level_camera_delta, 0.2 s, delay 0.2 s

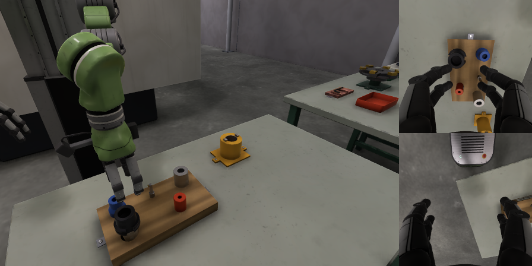R -500 258 420, 0 100 0, 95 0 31, 126, tips 18 -74 147, 18 74 147, -18 74 147, -18 -74 147. L -168 329 344, 0 100 1, -54 -1 84, 52, tips 18 34 146, 18 -33 147, -18 -34 147, -18 33 147. Base. Camera 497, -1 51 86, 100 1 0

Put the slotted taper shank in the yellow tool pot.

R500500500500500500500 L501513474499512499501t500500500i500500500m500500500r500500500 B500500500
